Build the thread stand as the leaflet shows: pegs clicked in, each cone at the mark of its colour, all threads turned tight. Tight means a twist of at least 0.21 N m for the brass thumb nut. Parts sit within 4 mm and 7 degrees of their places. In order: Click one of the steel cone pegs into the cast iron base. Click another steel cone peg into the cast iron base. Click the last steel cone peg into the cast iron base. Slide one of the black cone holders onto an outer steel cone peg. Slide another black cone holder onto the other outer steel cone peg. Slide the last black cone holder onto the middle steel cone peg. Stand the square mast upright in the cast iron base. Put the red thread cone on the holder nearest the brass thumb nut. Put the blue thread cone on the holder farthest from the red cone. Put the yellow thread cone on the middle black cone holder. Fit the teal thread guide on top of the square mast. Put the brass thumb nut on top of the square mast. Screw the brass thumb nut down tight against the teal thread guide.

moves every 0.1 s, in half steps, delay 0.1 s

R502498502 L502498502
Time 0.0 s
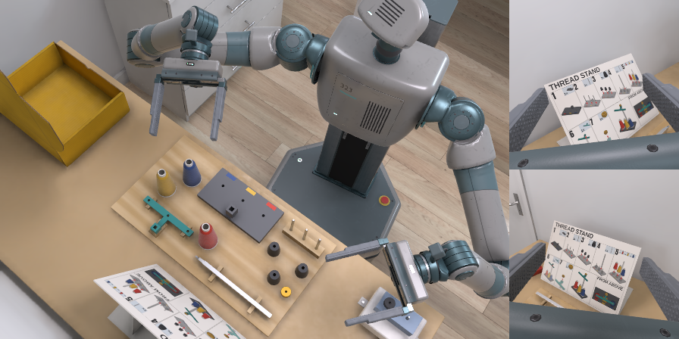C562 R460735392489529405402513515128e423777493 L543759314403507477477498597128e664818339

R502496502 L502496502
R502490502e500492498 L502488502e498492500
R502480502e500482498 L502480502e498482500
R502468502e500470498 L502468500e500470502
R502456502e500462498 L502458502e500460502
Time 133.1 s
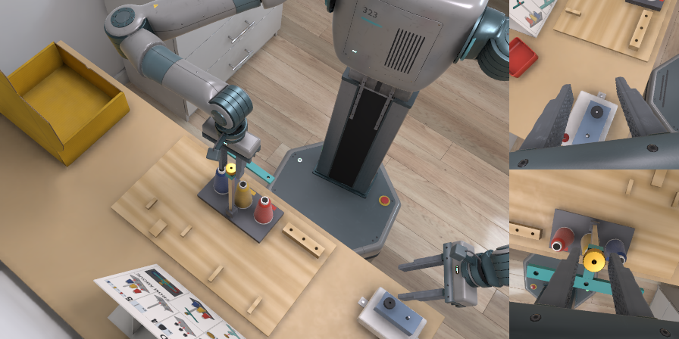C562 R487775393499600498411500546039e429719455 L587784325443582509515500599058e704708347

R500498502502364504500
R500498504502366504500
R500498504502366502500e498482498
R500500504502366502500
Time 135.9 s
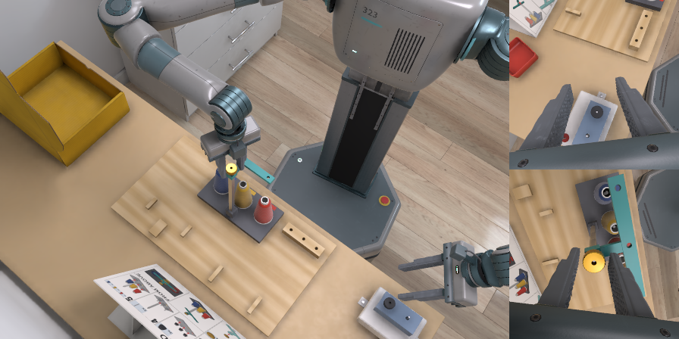C562 R487775393499600499588501547039e427709454 L587784325443582509515500599058e704708347

hold
R500498502500544500461
R500500502500590500500e502502494
R500500502498624498500
R500500502498632498500
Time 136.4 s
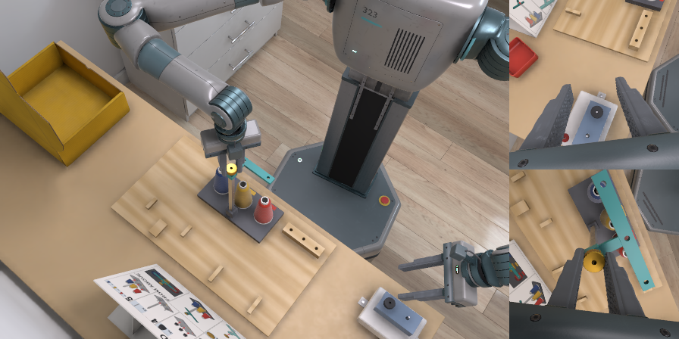C562 R487775393499600499598501519027e427709454 L587784325443582509515500599058e704708347

R500500504498634498500
R500500504500636498500
R500500504500636498500e502510498
R500500502500636498500
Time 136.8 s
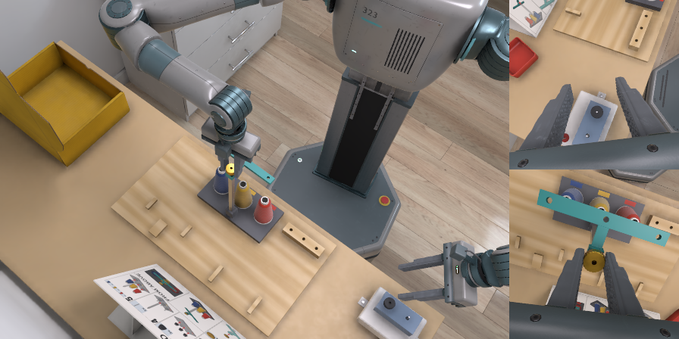C562 R487775393499600498582500443027e427711454 L587784325443582509515500599058e704709347

R500500504500634498500
R500500504500634498500
R500500504500634498500e502510498
R500500504500636498500
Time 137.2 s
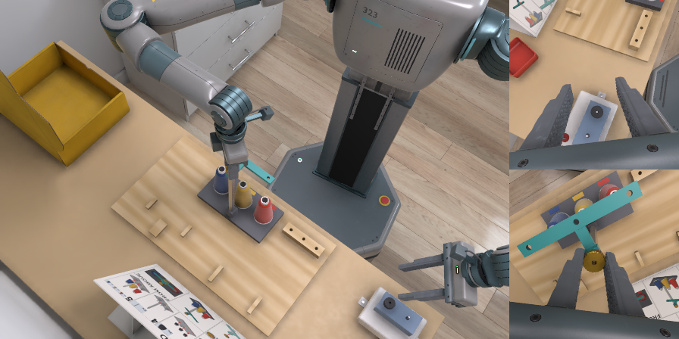C562 R487775393499600498517498401027e428712454 L587784325443582508515500599058e704708347

R500500504500636498500
R500500504500636496500e502506498
R500500504500634496500
R500500504500634496500
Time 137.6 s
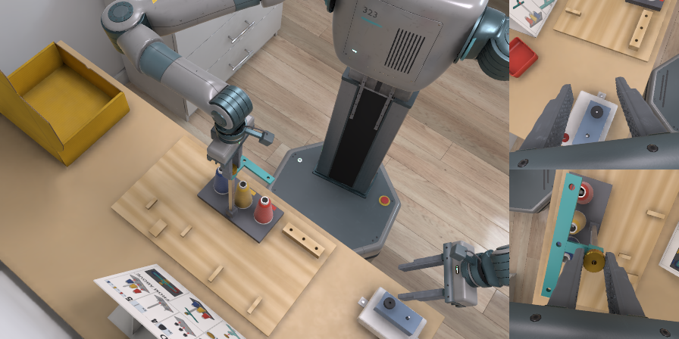C562 R487775393499600498440498420027e428714454 L587785325443582509515500599058e704708347

R500500504500634496500
R500500504500636496500
R500500504500636496500
R502500502500636496500
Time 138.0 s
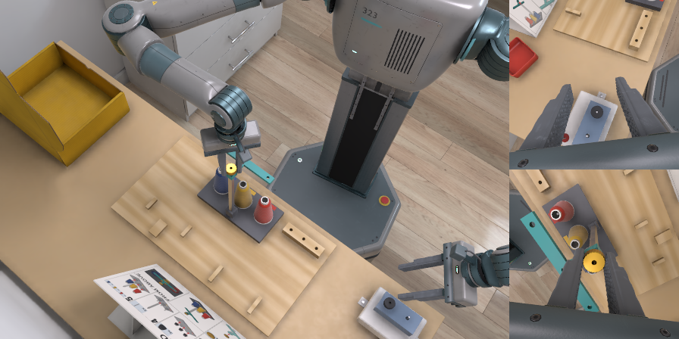C562 R486775393499600498401499487027e428716455 L587784325443582509515500599058e704709347

R502500502498634496500e504510498
R502500502498634496500
R500500502498634496500
R500500502498636496500
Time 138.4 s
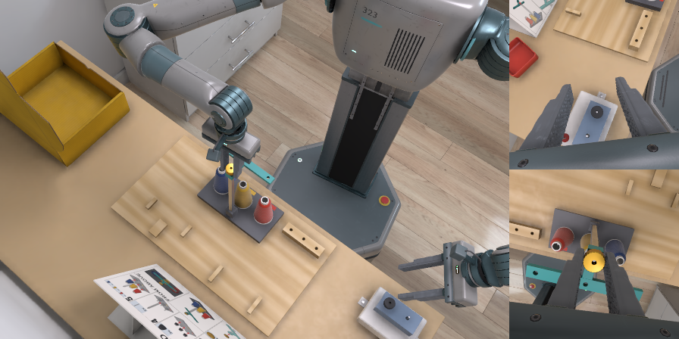C562 R486775393499600498421500562027e428718454 L587784325443582508515500599058e704708347

R500500502498636496500
R500500502498636498500e502512500
R500500502498634498500
R500500502498628498500
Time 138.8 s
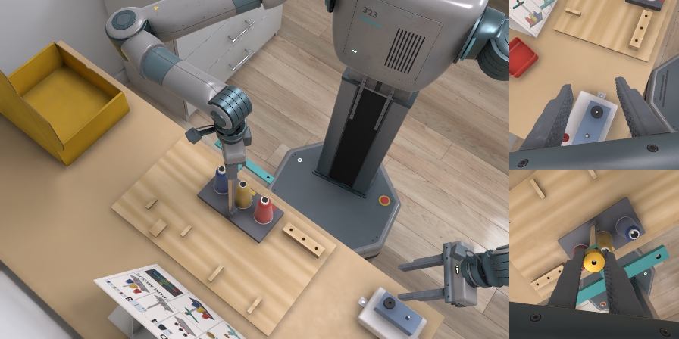C562 R486775393499600498500502600027e429720454 L587784325443582508515500599058e704708347

R500500502498590498500
R500500502498548500500
hold
hold
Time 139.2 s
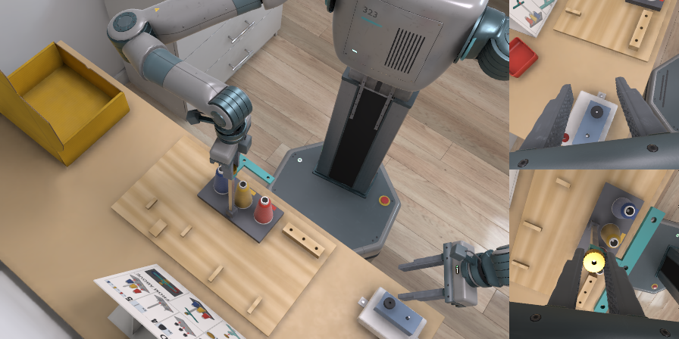C562 R486775393499600498539502592027e429722454 L587784325443582508515500599058e704708347

hold
R500500502500456500512
R500500502500412500500
R500498502500378502500e496484500
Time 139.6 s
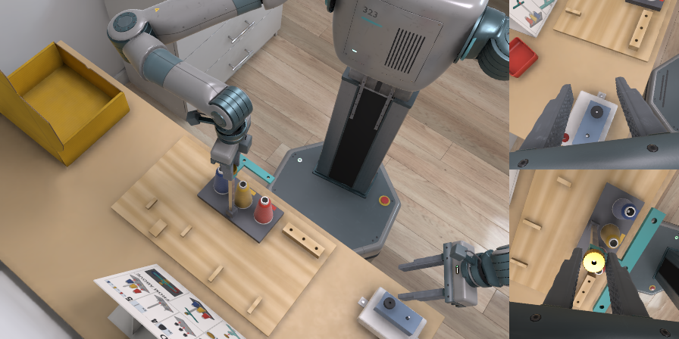C562 R487775393499600499529502596039e429722454 L587784325443582509515500599058e704708347

R500498504500370502500
R500498504500368502500
R500498504500368502500
R498498502502368502500
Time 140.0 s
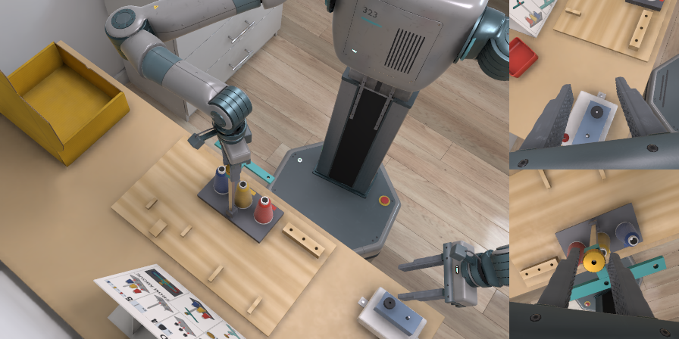C562 R487775393499600498454501589039e429720455 L587784325443582509515500599058e704708347

R498498502502368502500e498484496
R500498502502368502500
R500498504500368502500
R500498504500368502500
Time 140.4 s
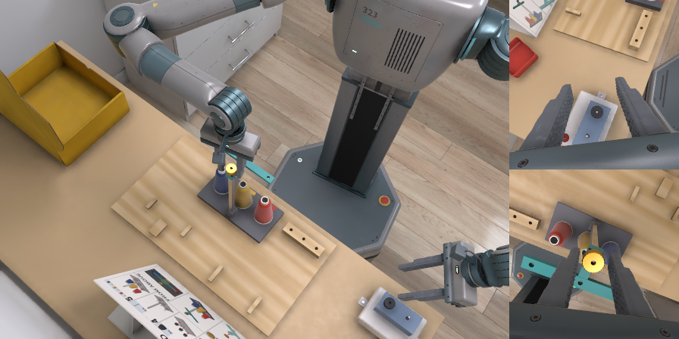C562 R486775393499600499405500530039e428717454 L587784325443582509515500599058e704708347

R500498504500368502500
R500500504502370502500e498484496
R500500502502370502500
R500498502502370502500
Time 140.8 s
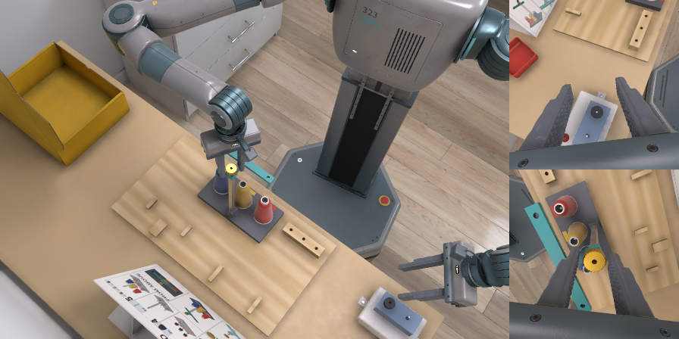C562 R486775393499600499411498455039e428716454 L587784325443582508515500599058e704708347

R500498502502368502500
R500498502502368502500
R500498502502368502500
R500498502502368502500
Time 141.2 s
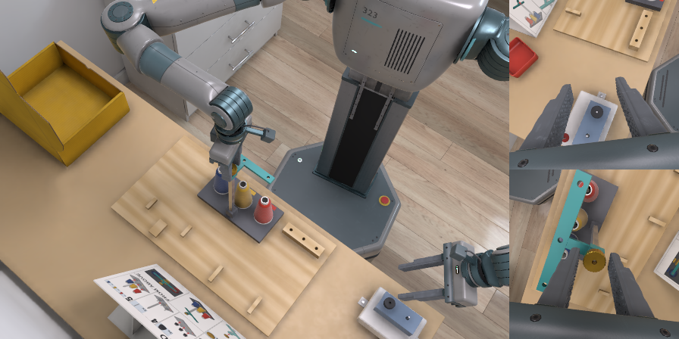C562 R486775393499600499469499405039e428713454 L587784325443582509515500599058e704709347

R500498504502368502500e498484498
R500500504502368502500
R498500504500368502500
R500500502500368502500
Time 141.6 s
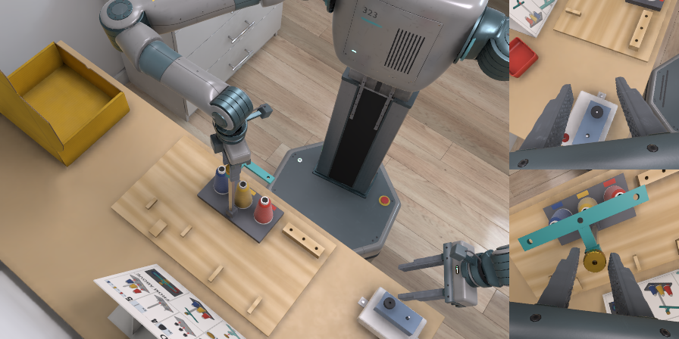C562 R486775393498600499545500411039e428711454 L587784325443582508515500599058e704708347

R498498502502368502500
R500498502502370502500
R500498502502370502500
R500498502502370502500e496486502
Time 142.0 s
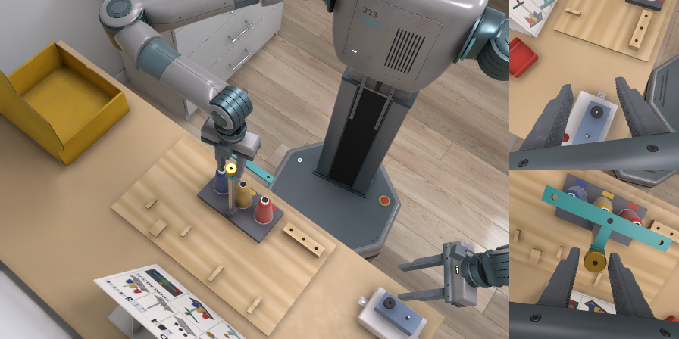C562 R486775393498600498595501468039e427710454 L587784325443582508515500599058e704708347

R500498502500376502500
R500498502500412502500
R500500504500452502500
hold
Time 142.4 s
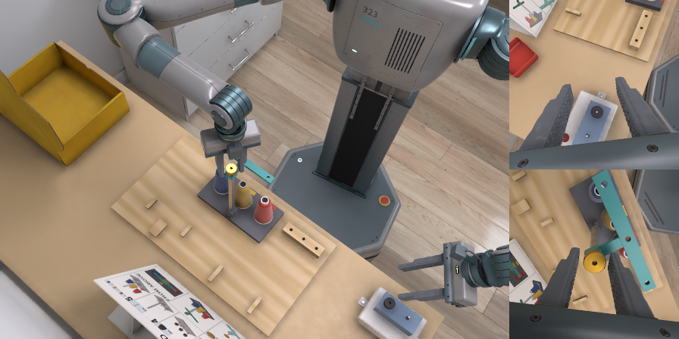C562 R486775393499600498595502532039e427708454 L587784325443582508515500599058e704708347

hold
R500498502
R500498502500508500461
R500498502500544498500
